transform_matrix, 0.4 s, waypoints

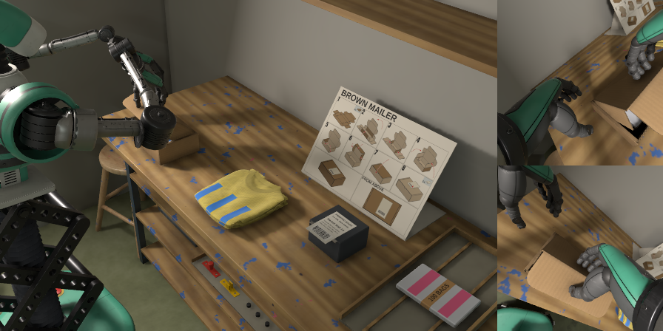R 492 13 167, -17 4 -98, 97 -14 -17, 51, tips 15 15 124, 21 80 125, 4 81 126, -12 76 122, -27 77 109. L 583 145 153, -10 -28 -95, -86 50 -6, 68, tips 15 -5 124, 21 -88 125, 4 -88 125, -12 -89 121, -28 -91 109. Base. Camera -389 -1398 1060, 56 59 -58, 72 -69 0
right matrix: 0.144 0.975 -0.170 0.492 0.990 -0.139 0.037 0.013 0.013 -0.174 -0.985 0.167; gripper: 0.051; thumb: 0.015 0.015 0.124; index: 0.021 0.080 0.125; middle: 0.004 0.081 0.126; ring: -0.012 0.076 0.122; little: -0.027 0.077 0.109
left matrix: -0.496 -0.863 -0.095 0.583 -0.817 0.502 -0.284 0.145 0.293 -0.063 -0.954 0.153; gripper: 0.068; thumb: 0.015 -0.005 0.124; index: 0.021 -0.088 0.125; middle: 0.004 -0.088 0.125; ring: -0.012 -0.089 0.121; little: -0.028 -0.091 0.109
base: 0.000 0.000 0.000

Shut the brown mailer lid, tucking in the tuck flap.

right matrix: 0.144 0.974 -0.172 0.492 0.989 -0.140 0.039 0.012 0.014 -0.176 -0.984 0.166; gripper: 0.050; thumb: 0.015 0.014 0.124; middle: 0.004 0.080 0.126
left matrix: -0.861 -0.480 -0.168 0.622 -0.470 0.877 -0.098 0.099 0.194 -0.006 -0.981 0.142; ring: -0.012 -0.088 0.121
